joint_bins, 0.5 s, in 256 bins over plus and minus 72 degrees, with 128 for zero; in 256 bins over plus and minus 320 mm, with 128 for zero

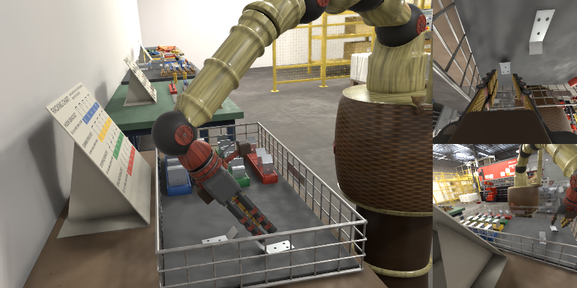R joints -53 63 21 44 11 86 18, 375 534 91, -48 -32 -82, 51 -86 4, 37. Torso joints 289. Base. Camera 264 1210 500, 26 -91 -31, -97 -25 -6

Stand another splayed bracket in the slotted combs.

130 147 116 112 132 151 124 93 128 128 128 128
